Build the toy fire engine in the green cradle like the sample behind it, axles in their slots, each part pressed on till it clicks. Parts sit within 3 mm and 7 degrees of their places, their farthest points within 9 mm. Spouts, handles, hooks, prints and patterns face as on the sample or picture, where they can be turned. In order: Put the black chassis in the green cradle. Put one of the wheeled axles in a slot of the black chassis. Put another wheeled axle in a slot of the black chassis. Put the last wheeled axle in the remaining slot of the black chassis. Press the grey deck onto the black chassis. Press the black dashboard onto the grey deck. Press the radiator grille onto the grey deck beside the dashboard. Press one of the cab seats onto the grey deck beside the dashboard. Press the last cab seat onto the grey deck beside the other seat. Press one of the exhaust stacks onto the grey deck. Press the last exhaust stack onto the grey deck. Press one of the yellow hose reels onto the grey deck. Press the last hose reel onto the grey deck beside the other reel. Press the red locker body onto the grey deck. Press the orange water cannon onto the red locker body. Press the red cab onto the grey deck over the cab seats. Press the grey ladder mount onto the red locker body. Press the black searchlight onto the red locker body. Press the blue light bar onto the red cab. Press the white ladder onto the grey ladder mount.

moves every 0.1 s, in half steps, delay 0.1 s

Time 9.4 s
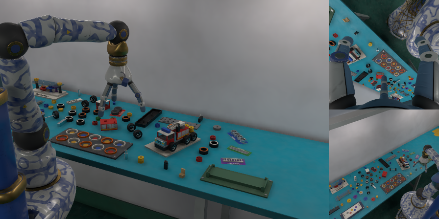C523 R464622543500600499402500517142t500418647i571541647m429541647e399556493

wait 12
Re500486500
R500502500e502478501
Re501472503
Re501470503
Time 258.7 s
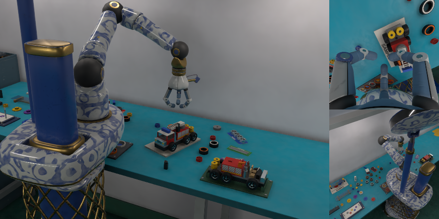C523 R516655627501600498491499400026t500475633i517509633m483510632e445558650

R420500584499468502500t500503499i496498498m504498498
R420502581500466500500t500502500i499500500m500499500e414494493
R416500579502466501500t500502499i498499499m502499499e417496488
R416500579501468503500t500505498i495497497m505497497
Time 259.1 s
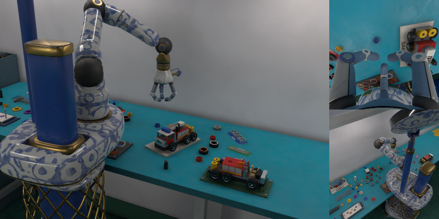C523 R499655645501600498515498401020t500479632i514508632m486508632e426556650

R414500578501468503500t500502500i502501501m499501501
R414500575502466501500
R413500572502466501500i504502502e434502479
R411500572500468500500
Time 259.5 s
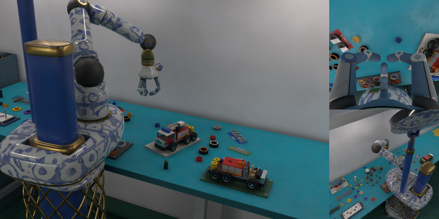C523 R481655661501600499539498408017t500482632i514508632m486508632e410555646

R409500571500468500500
R409498568502468501500
R405498566501468503500e455506479
R403500565501468503500e457512483
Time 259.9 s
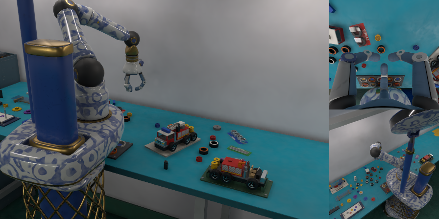C523 R462655676502600499559498420020t500482632i516509632m484509633e398556641

R404504563500470500500e461514485
R406508560500474500500e463518488
R408522556502480501500e468526496
R413536552502486501500e471534502
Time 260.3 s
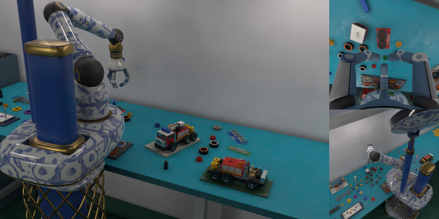C523 R442656690502600498575497434020t500482632i516509632m484509633e389560638

R429548540502492501500e477538508
R447554529502496501500e482538511
R467554518e490534513
R482548511e496528511
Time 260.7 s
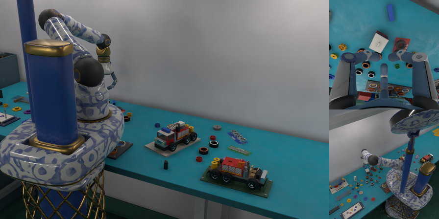C523 R427665698502600499580498440020t500482632i516509632m484509633e383568639

R493534505e500518509
R497524501e501512507
Re501504503
hold
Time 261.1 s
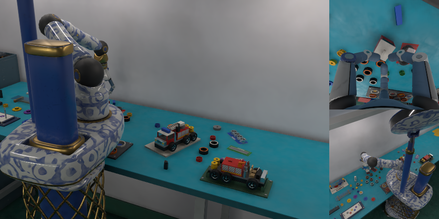C523 R424673700502600499580498440020t500482632i516509632m484509633e383572641

hold
R500500500
R500502500
R500510500
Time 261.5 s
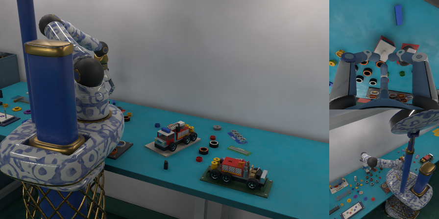C523 R424674700502600499580498440020t500482632i516509632m484509633e383572641

R500520500
R502526501
R502526501
R502520501
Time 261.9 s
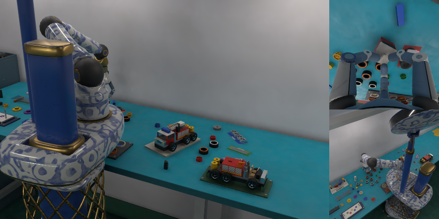C523 R424678700502600499580498440020t500482632i516509632m484509633e383574642

R500514500
hold
hold
Rt500503500i498499500m502499500
Rt500505500i496498500m504498500
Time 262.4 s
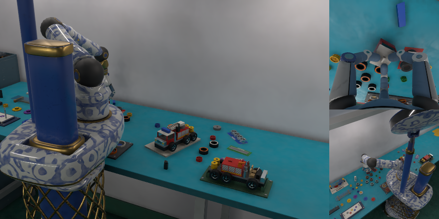C523 R424680700502600499580498440020t500482632i516509632m484509632e383576643

hold
R500502500t500504500i496498500m504498500
Rt500504500i496498500m504498500
Ri496498501m504498501
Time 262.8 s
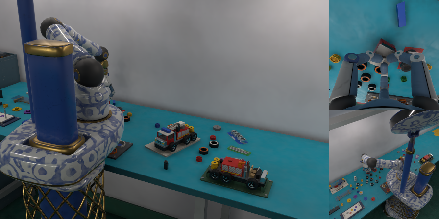C523 R424680700502600500580498440011t500487632i512507632m488507632e383576643

Rt500499501i496498501m504498501
Rt500499500i500499500m500499500
Rt500502498i497498497m503498497
Rt500505497i494497495m506497495
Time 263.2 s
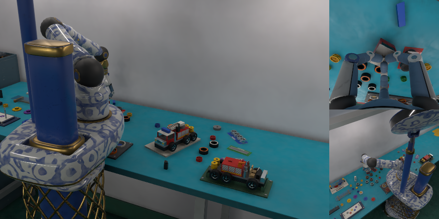C523 R424680700502600500580498440008t500487633i510506633m490506633e383576643

Rt500507496i492496494m508496494
Rt500506497
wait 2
R500488500
R501472498
R508448493t500504497i493496495m507496495e501470487
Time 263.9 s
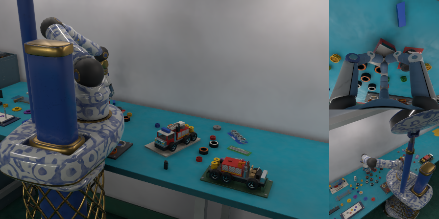C523 R424680700502600499580498440007t500489632i510506632m489506633e383575643

R519428488t500503498i495497496m506496496e503460483
R540412479e512448479
R560408467i494496495m507496495e521440480
R578416455499498502500t500505497i493496494e530440483
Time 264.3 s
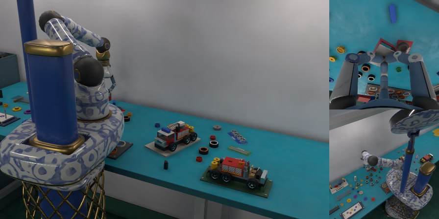C523 R428666698502600500580499440007t500489632i510506632m489506633e384567639

R591430446i492495494m508495494e537444487
R599448439e543454492
R604464435498498499500e547462499
R607480429e552468506
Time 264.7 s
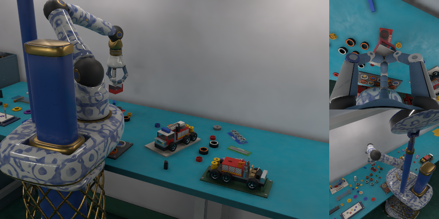C523 R446650687500600500581500441007t500489632i510506632m489506633e392555636

R609492426498496499500e558474512
R607498425500496500500e563478515
R607500425501496498500e567482515
R603500423499496497500e570484514
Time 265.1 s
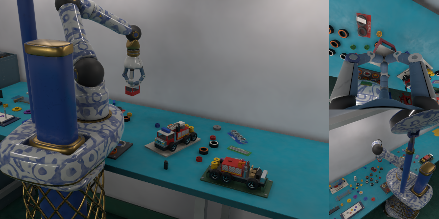C523 R468648672500600500582500443007t500489632i510506632m489506633e404549638

R603500420498496499500e575486513
R602500418498496499500e581490511
R599498418e583492508
R596498416501496498500e585496504
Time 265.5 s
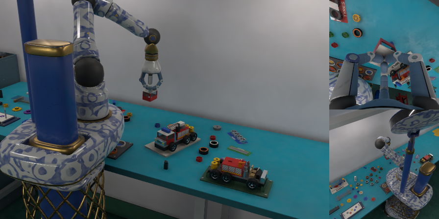C523 R490648655500600500584500445007t500489632i510506632m489506633e421545641

R595498414e588498499
R594500411498496499500
R592498410498496499500
R591498409499496497500
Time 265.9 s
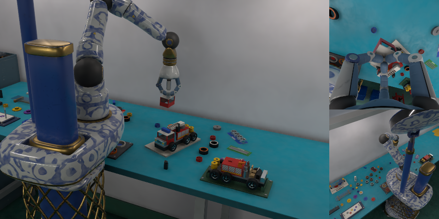C523 R510648637500600500585500448007t500489632i510506632m489506633e440545640

R590498406499496497500e592512483
R588500405e593518482
R586500404498496499500e593520474
R583498402i493496494m508496494e590520463
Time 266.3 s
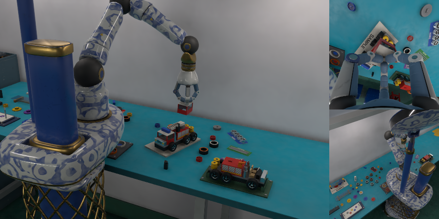C523 R529648617500600500587500450007t500489632i510506632m489506633e460547636

R581498397499496497500t500504498i494497495m507496495e588522458
R581498399501496498500i493496494m508496494e587524453
R579498398t500505497i492496494m509495493e585528447
R576498394498496499500e580532440
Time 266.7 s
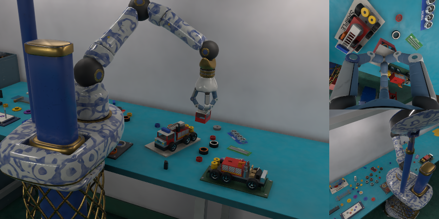C523 R546648596499600500588500453007t500489632i510506632m489506633e479552628

R572498394e574534434
R570498393499496497500e571536428
R568498392499496497500e568538421
R568498389499496497500e563542414
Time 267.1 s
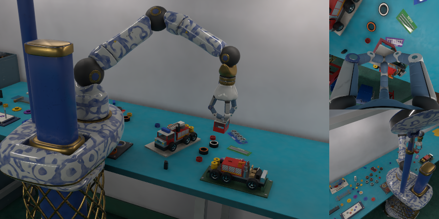C523 R561648574499600499589501455007t500489632i510506632m489506633e496559613

R566498388e559548405
R563498389499498497500
R559500388
R552510396
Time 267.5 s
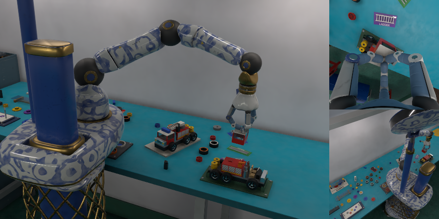C523 R575648550499600499590501457007t500489632i510506632m489506633e508569593

R543522412
R531536442
R519546467
R510540487
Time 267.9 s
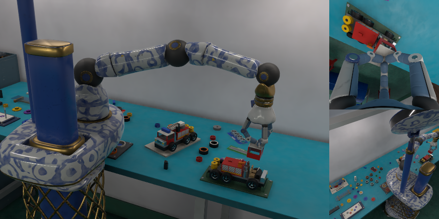C523 R584652532499600499590501457007t500489632i510506632m489506633e514583571

R504528498t500503499i494497496m507497495
R502512501
R501504503500498500500
hold
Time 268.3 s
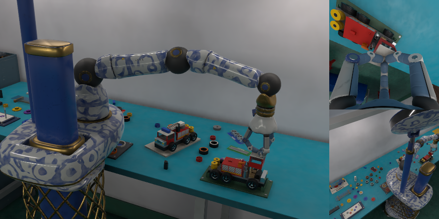C523 R585659530500600499590500457007t500489632i510506633m490507633e514587569

hold
R499504502499502497500
R497510501498502495500
R497512501
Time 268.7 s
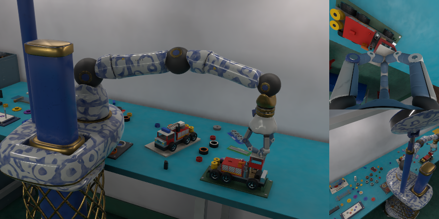C523 R585659530500600499591500458007t500489632i510506633m490507633e514587569

R500512500
R500514500498500499500
R500516500
R500516500
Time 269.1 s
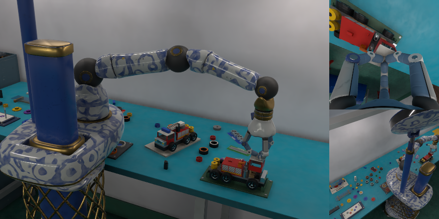C523 R585662530502600498590498457007t500489632i510506633m490507633e514586572

R500516500
R500516500
R500516500
R498510499
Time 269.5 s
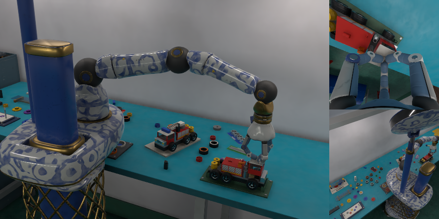C523 R585666530502600498590497457007t500489632i510506633m490507633e515588572

hold
R500498500
hold
hold
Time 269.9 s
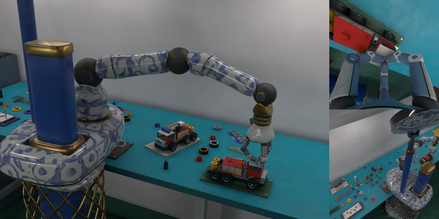C523 R585667530502600498590497457007t500489632i510506633m490507633e515588572

R500506500
R500514500
R500518500
R500516500
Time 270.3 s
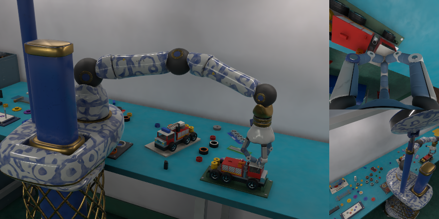C523 R585668530502600498590497457007t500489632i510506633m490507633e515589572

R500510500
hold
Rt500503498i493497494m508496494
Ri492496494
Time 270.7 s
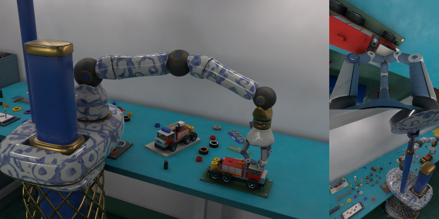C523 R585670530502600498590497457007t500489632i510506632m490506632e515590571

R500504500t500505497i490495492m510495492
R500510500t500506496i489495491m511494491
R500518500
R500524500
R500528500
R500530500t500507497i490494494m511493494
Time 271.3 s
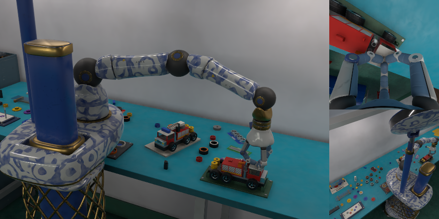C523 R585671530503600498590497457008t500489631i510506631m489507631e515590571

R500528500
hold
hold
R500518500t500504498i494497497m506497497
R500510500t500500499i499500500m501500500
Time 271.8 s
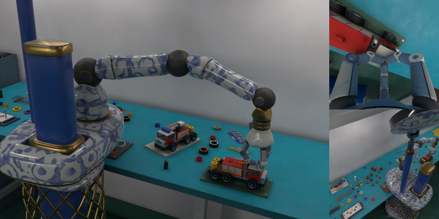C523 R585671530503600498590497457008t500488630i511506631m489507631e515591571

R500502500t500499500i501500500m499500500e502504504
R500498500t500498500i502501500m498501500e502504504
R500496500t500497500i503502500m497502500
Rt500497500i503502500m497502500
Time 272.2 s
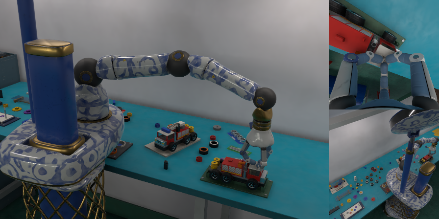C523 R585671530502600498590497457010t500487630i511506631m488507631e515591572

Rt500493501i506504501m494503501
Rt500493501i506503501m494503501
Rt500494502
Ri503501501m497501501
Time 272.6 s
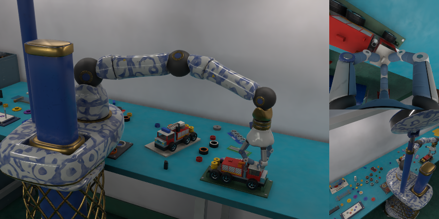C523 R585671530502600498590497457024t500480631i517510632m483510632e515591572

R500490500i501501501m499501501
R499476502t500502501i500500501m500500501
R496464523t500502500
R491462552t500504499i496498498m504498498
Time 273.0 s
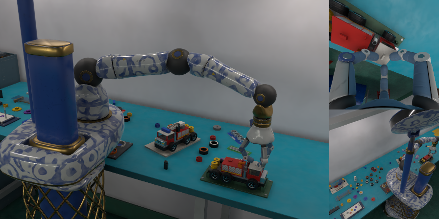C523 R585667530502600498590497457027t500479633i519511633m481511633e515589572

R487472587500496500500t500502500i497499500m503498500
R482488614502494501500t500502499i497498498m503498498
R480498629501490503500t500499501i501500501m499500501e479468603
R480500633501488503500t500501499i498499499m502499499
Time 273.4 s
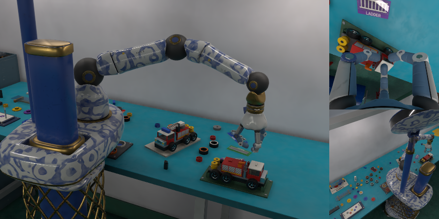C523 R582663550503600499592497460020t500482632i516509632m484509632e513579587

R480502633499488502500t500499501i501501501m499501501
R480502633501488503500t500501499i498499499m502499499
R480500633501486503500t500504498i494497497m506497497
R479500631501486503500t500501500i500499500m501500500e463492573
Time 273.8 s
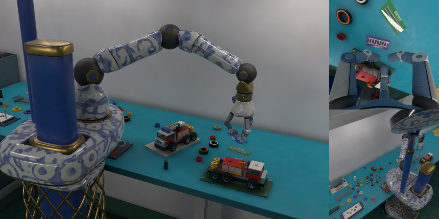C523 R577663578502600498595498469020t500482632i515509632m485509632e507574607

R477500634501486503500t500499501i501501501m499501501e462496571
R479500635501486503500t500498502e462500563
R479500631502486501500e462502559
R479500631502486501500i501500501m499500501e465506554
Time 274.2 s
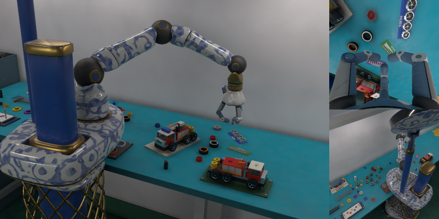C523 R573663606501600498598499479019t500482632i515509632m485509632e499573622

R479508631500488500500
R482522630499488502500
R482540616501488503500
R486556598502490501500
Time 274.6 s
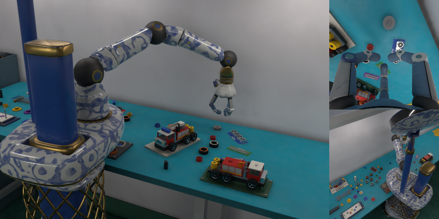C523 R569666633500600498599500488020t500482633i516509633m484509633e492576633

R488562569
R492562542
R497552521
R501536507
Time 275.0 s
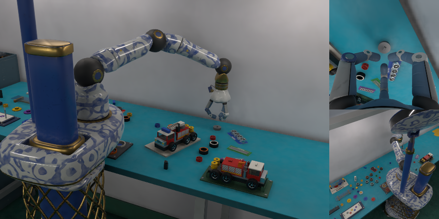C523 R566679646500600498600500491020t500482633i516509633m484509633e492585637

R502518501
hold
hold
R498500499
hold
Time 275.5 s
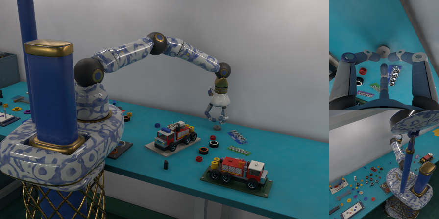C523 R567682647500600499600500491020t500482633i516509633m484509633e492588637

hold
R500508500500498500500
R500518500
R501524498
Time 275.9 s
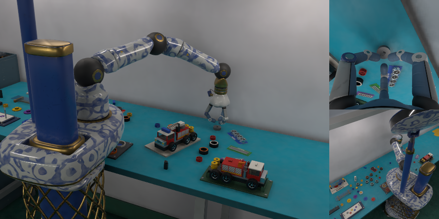C523 R566684646500600499600500492020t500482633i516509633m484509633e492588637

R501526498
R500522500500498500500e501518503
R500516500e502518504
R500508500
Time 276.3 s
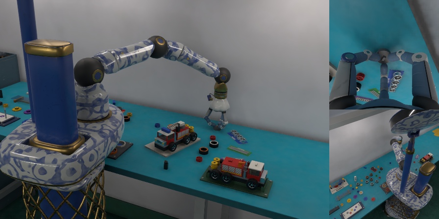C523 R566689646500600499600500493020t500482633i516509633m484509633e493591637

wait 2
Rt500501500i499500500m501500500
Rt500505500i496498500m504498500
hold
Rt500504500i496498500m504498500
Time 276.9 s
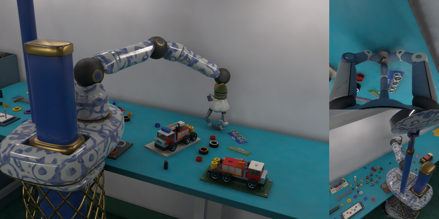C523 R567689646500600499600500493018t500483632i515508632m485509632e493592638

Rt500504500i496498500m504498500
Rt500504500i496498500m504498500
Rt500504500i496498500m504498500
Rt500498500i501500500m504497500
